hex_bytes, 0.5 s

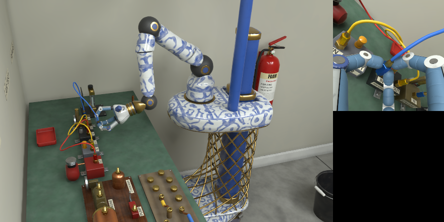R -289 800 1325, -91 30 -28, -36 -25 90, 13, tips 0 -17 131, 11 7 131, -12 7 131. Base. Camera 1750, 1 48 88, 100 -2 0

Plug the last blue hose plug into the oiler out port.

792718A0E96495495DFF6800800800800800800800800800800800800
